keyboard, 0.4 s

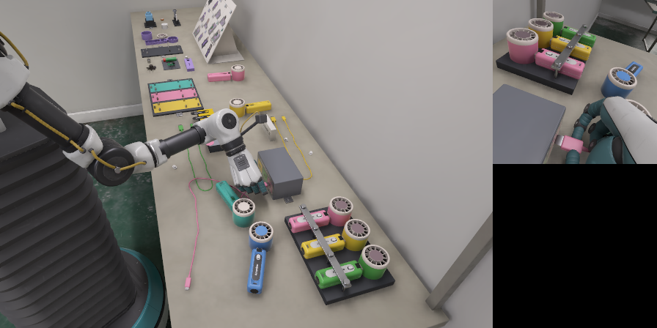R 54 701 691, 35 92 14, 26 5 -96, 4, tips 18 33 106, 21 59 108, 6 45 63, -10 43 55, -22 42 51. Base. Camera 729, 1 66 75, 100 -1 0

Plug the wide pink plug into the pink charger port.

> x4 thumb 1 1 0 index 0 -1 0
